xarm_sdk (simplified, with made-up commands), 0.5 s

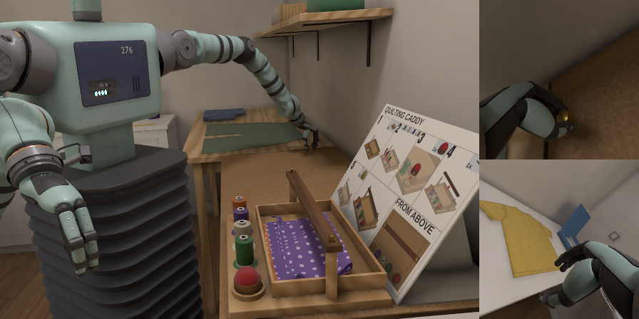R 400 -333 195, 25 -8 -97, 93 -26 26, 45, tips 13 10 105, 18 68 105, 3 68 105. L 184 798 24, -1 -1 -100, -44 -90 1, 14, tips 13 -25 104, 19 -54 106, 3 -51 105. Base. Camera 793 -541 424, -56 78 -29, 82 57 -7
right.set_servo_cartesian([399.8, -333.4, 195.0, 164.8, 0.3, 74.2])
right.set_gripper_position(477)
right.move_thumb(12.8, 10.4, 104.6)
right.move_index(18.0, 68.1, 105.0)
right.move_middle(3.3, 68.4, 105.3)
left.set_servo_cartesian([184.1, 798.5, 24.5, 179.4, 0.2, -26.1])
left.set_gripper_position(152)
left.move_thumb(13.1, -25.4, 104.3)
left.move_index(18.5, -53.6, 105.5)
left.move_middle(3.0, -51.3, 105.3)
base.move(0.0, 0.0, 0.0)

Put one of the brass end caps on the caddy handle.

right.set_servo_cartesian([399.9, -333.2, 195.7, 164.8, 0.3, 74.2])
right.move_thumb(13.1, 10.4, 104.5)
right.move_middle(3.3, 68.1, 105.4)
left.set_servo_cartesian([196.4, 772.0, 36.8, 179.9, 0.0, -30.9])
left.set_gripper_position(5)
left.move_thumb(14.1, -37.3, 101.2)
left.move_index(17.7, -45.2, 102.9)
left.move_middle(3.2, -47.5, 103.1)
base.move(0.0, 0.1, 0.0)
